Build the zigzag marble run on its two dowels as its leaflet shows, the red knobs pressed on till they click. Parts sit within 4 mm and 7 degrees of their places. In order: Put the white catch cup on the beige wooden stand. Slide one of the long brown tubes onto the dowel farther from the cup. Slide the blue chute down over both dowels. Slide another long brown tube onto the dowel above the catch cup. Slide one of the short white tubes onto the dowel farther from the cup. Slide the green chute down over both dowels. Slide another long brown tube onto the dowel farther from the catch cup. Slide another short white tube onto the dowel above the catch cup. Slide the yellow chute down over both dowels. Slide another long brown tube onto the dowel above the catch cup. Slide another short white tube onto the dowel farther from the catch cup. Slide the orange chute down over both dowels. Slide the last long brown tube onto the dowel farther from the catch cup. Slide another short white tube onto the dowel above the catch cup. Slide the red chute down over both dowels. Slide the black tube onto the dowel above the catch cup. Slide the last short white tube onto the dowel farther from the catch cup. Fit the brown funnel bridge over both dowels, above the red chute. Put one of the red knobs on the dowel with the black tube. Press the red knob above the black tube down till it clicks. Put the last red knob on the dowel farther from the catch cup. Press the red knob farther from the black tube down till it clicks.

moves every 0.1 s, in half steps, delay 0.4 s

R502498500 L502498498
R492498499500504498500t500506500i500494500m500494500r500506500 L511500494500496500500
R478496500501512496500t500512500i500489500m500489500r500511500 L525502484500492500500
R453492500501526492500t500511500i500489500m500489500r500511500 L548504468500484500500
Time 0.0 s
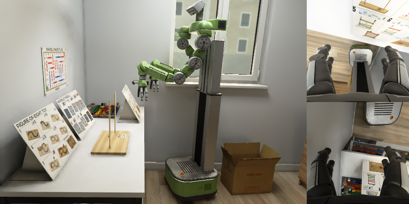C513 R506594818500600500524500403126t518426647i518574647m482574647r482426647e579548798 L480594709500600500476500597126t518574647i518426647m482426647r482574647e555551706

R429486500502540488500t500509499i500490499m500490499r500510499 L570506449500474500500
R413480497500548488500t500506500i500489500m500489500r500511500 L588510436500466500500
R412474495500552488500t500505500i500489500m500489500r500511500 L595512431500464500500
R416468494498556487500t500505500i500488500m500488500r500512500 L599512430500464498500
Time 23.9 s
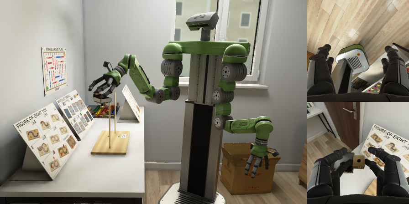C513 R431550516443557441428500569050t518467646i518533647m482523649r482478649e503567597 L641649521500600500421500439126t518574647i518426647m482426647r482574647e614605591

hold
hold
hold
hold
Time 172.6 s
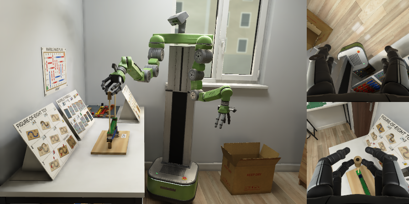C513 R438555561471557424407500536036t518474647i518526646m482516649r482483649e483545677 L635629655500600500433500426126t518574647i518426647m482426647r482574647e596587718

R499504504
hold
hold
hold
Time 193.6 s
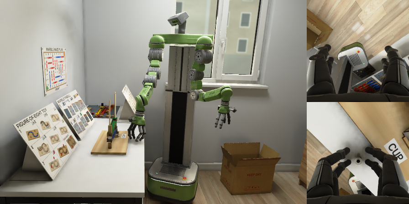C513 R474640599487598483421500561036t518474647i518526646m482526647r482474647e496556683 L635629655500600500433500426126t518574647i518426647m482426647r482574647e596587718

R501458503
R501460504494498506500
R501468504488496510500
R504480508479494516500
R504486508474492518500
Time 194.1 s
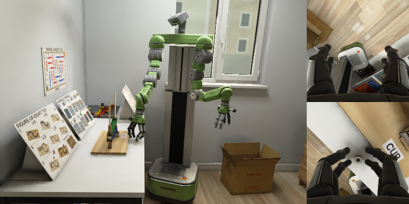C513 R474637599487598482421501561036t518474647i518526646m482526647r482474647e496556684 L635630655500600500433500426126t518574647i518426647m482426647r482574647e596587718

R505490510472492519500
R504490508472492519500
R504492508470492519500
R504490508469492521500
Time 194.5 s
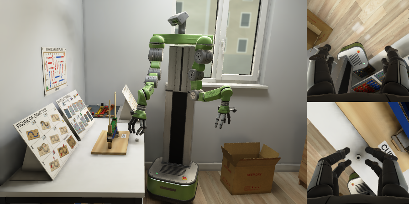C513 R475630599481594473419500559036t518474647i518526646m482526647r482474647e499559692 L635630655500600500433500426126t518574647i518426647m482426647r482574647e596587718

R503492510470492519500
R504492508470492519500
R504492508470492517500
R504492508471492515500
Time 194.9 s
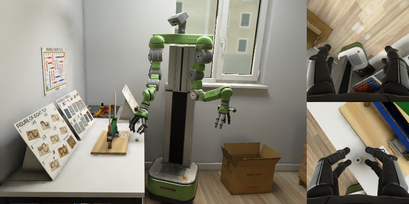C513 R475627600471584454416501554036t518474647i518526646m482526647r482474647e503567706 L635629655500600500433500426126t518574647i518426647m482426647r482574647e596587718

R502494505479494511500
R502498505487496508500
R501498503492498505500
R501500503495500502500
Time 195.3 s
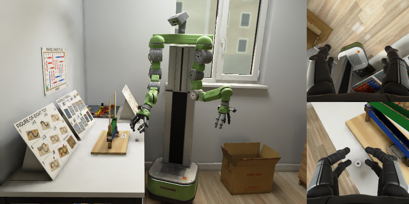C513 R476625601464568436413500549036t518474647i518526646m482526647r482474647e505574718 L635629655500600500433500426126t518574647i518426647m482426647r482574647e596587718

R499500502
hold
hold
hold
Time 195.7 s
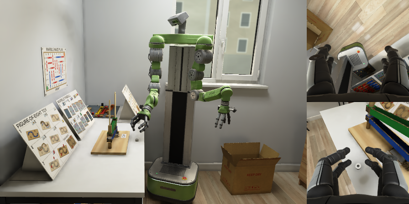C513 R476624601462558428411500546036t518474647i518526646m482526647r482474647e505576723 L635629655500600500433500426126t518574647i518426647m482426647r482574647e596587718

R499506502
R499516502
R499530502
R501540503
R501544503
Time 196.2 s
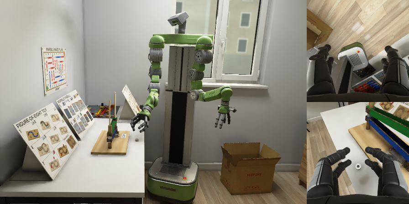C513 R476624601462557427411500546036t518474647i518526646m482526647r482474647e505577723 L635629655500600500433500426126t518574647i518426647m482426647r482574647e596587718

R501544503
R499534502
R501526503
R501516503
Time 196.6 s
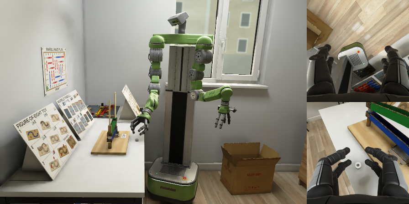C513 R476630601462557427411500546036t518474647i518526646m482526647r482474647e505578722 L635629655500600500433500426126t518574647i518426647m482426647r482574647e596587718

R499508502
hold
R499500502
hold
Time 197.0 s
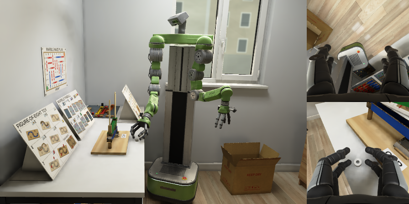C513 R476638601462557427411500546036t518474647i518526646m482526647r482474647e505580721 L635629655500600500433500426126t518574647i518426647m482426647r482574647e596587718

hold
Rm500490500r500511500
hold
Rm500489500r500511500
Rm500491499r500508499
Rm500489498r500509498
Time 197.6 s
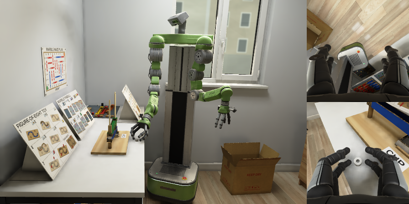C513 R476639601462557427411500546036t518474647i518526646m482526647r482474647e505580720 L635629655500600500433500426126t518574647i518426647m482426647r482574647e596587718

Rm500487498r500513497
hold
hold
Rm500488496
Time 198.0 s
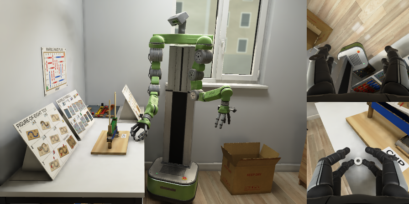C513 R476639601462557427411500546036t518474647i518526646m482518648r482483648e505580720 L635629655500600500433500426126t518574647i518426647m482426647r482574647e596587718

hold
hold
R499490502
R499476502502500501500
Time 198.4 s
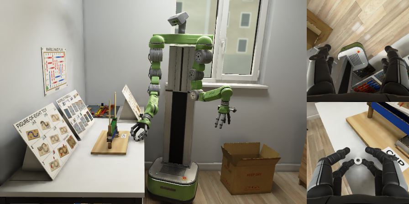C513 R476639601462557427411500546036t518474647i518526646m482517649r482484649e505580720 L635629655500600500433500426126t518574647i518426647m482426647r482574647e596587718

R494452500
R489430502500504500500
R479408505500510500500
R470394506500514500500
R466388507500516500500
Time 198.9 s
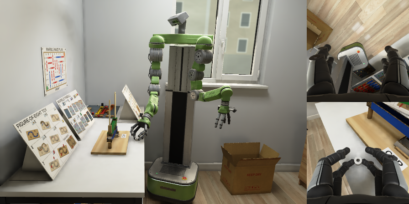C513 R476637602462557428411500546036t518474647i518526646m482516649r482484649e505579721 L635630655500600500433500426126t518574647i518426647m482426647r482574647e596587718

R463386508500518500500
R462384510500522500500
R463382514500524500500
R462382516500524500500
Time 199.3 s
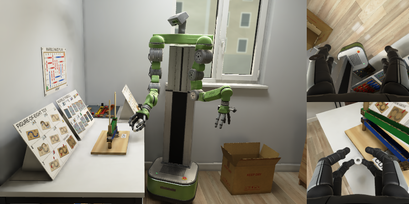C513 R472619602458558430414500551036t518474647i518526646m482516649r482484649e505576723 L635629655500600500433500426126t518574647i518426647m482426647r482574647e596587718

R462384518500526500500
R458386521500528500500
R454388526499528502500
R448396532499528502500
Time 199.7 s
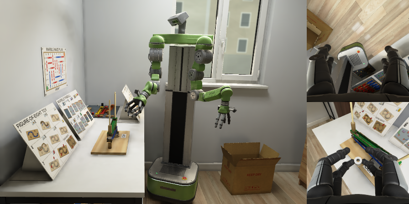C513 R464595604449558436422500563036t518474647i518526646m482516649r482484649e505570720 L635630655500600500433500426126t518574647i518426647m482426647r482574647e596587718

R440408542502526501500
R430434551502522501500
R429458555500516500500
R444482548
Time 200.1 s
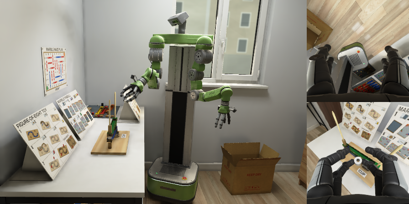C513 R455572609438557446435500576036t518474647i518526646m482516649r482484649e503564714 L635629655500600500433500426126t518574647i518426647m482426647r482574647e596587718

R464496534500504500500
R481500518
R491500507
R499500504
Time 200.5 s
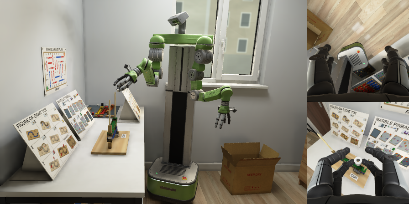C513 R441558619431557457447500585036t518474647i518526646m482516649r482484649e500559712 L635630655500600500433500426126t518574647i518426647m482426647r482574647e596587718

hold
hold
hold
hold
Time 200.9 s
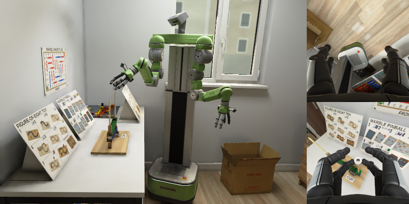C513 R436557623430558458448500586036t518474647i518526646m482516649r482484649e499559714 L635629655500600500433500426126t518574647i518426647m482426647r482574647e596587718

R501502503
R502506501
R502510501
R501510503
R501510503
